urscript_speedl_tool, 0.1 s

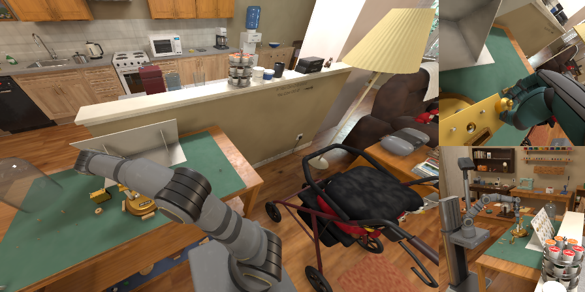R -291 495 357, 1 100 0, 67 -1 75, 12, tips 10 26 103, 19 52 105, 5 48 104. Base. Camera 659, 0 68 73, 100 0 0

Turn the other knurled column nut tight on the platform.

speedl(in_tool([0.000, 0.000, 0.000, 0.00, 0.00, 0.00]), a=5)
rq_move(255)
set_thumb([0.000, 0.000, 0.000])
set_index([0.000, 0.000, 0.000])
set_middle([0.000, 0.000, 0.000])
set_base([0.000, 0.000, 0.00])
